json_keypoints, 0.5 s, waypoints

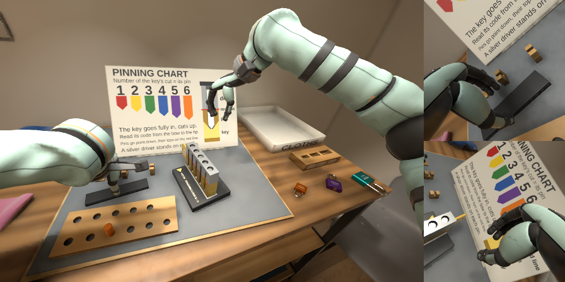R 632 -163 188, -10 1 -100, 84 54 -7, 27, tips 12 20 105, 18 59 105, 4 60 106. L 570 101 47, 2 0 -100, -98 -19 -2, 43, tips 12 -12 105, 18 -67 106, 3 -68 106. Base. Head -16 17. Camera 257 -26 375, 78 -26 -57, -26 -96 9
{"right": {"points": [643.2, -164.3, 307.5, 612.0, -175.6, 189.8, 651.6, -150.0, 186.4], "thumb": [12.1, 19.6, 105.0], "index": [17.9, 59.2, 105.4], "middle": [3.9, 59.7, 105.5]}, "left": {"points": [567.1, 101.1, 167.1, 539.2, 95.4, 46.4, 600.7, 107.5, 47.9], "thumb": [12.2, -12.0, 104.8], "index": [18.0, -66.9, 105.9], "middle": [3.4, -67.6, 105.6]}, "base": [0.0, 0.0, 0.000], "head": [-0.275, 0.290]}

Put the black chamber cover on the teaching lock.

{"right": {"points": [643.2, -164.3, 307.6, 611.9, -175.6, 189.9, 651.6, -149.9, 186.4], "thumb": [12.3, 19.3, 105.1], "index": [17.8, 59.3, 105.4]}, "left": {"points": [567.3, 102.0, 140.2, 540.2, 96.3, 19.2, 601.8, 109.1, 21.2], "thumb": [12.4, -11.7, 104.8], "middle": [3.4, -67.6, 105.5]}, "base": [0.1, 0.0, 0.000]}
